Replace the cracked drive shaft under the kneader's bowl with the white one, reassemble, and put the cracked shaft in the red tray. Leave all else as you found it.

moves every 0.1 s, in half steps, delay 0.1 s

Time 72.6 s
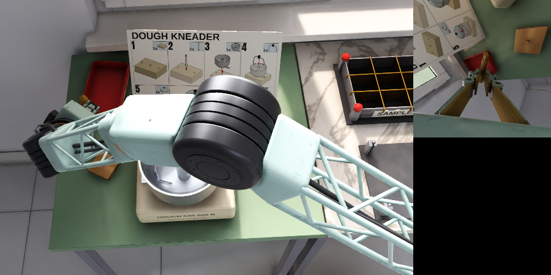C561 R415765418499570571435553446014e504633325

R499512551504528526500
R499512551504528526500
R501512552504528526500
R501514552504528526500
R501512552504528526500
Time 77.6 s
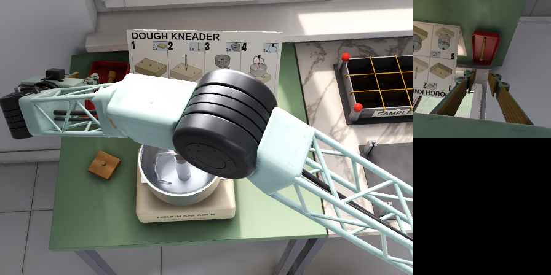C561 R413749432508568573401500511040e503638329

R500500500
hold
hold
hold
hold
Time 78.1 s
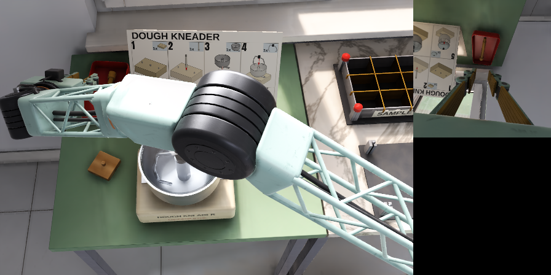C561 R413749432508568573401500511040e503638329

hold
hold
hold
hold
hold
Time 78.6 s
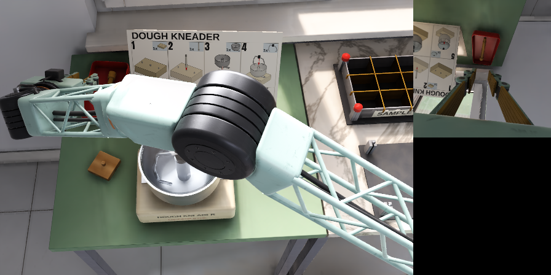C561 R413749432508568573401500511039e503638329

done
